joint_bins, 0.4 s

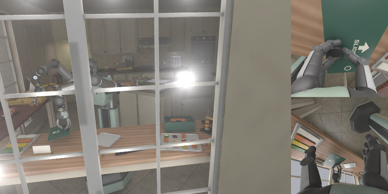R joints 5 132 3 120 -58 48 -31, 405 -380 256, 6 22 -97, -97 24 0, 126, tips 0 -75 145, 23 74 147, 0 74 147, -23 74 147. L joints 117 6 -118 84 -68 29 -61, 566 18 112, 0 0 -100, 67 -74 0, 25, tips 0 13 145, 23 -5 145, 0 -30 146, -23 -3 143. Torso joints 691. Base. Camera 1684 1239 784, -89 -38 -28, -38 92 -3

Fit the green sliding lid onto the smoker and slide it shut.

128 128 127 128 128 128 127 255 128 128 128 128 128 128 128 128 128 128 128 128 143 178 141 194 118 114 163 21 128 129 129 128 127 129 128 125 129 128 128 128 128 128 128 128
